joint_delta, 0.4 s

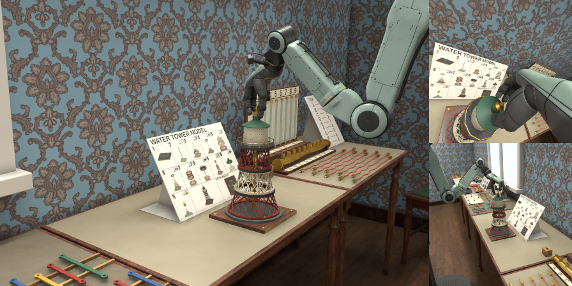R joints -5 7 127 -24 -103 29, 551 -20 1124, 0 0 -100, 82 -58 0, 39, tips 19 27 148, 31 85 150, 8 85 150, -14 48 80. Torso joints 827. Base. Camera -192 1256 1348, 57 -79 -22, -81 -58 1

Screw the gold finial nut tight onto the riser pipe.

R499516510497475490518t500490500i500511500m500510500r500500500 B500500500
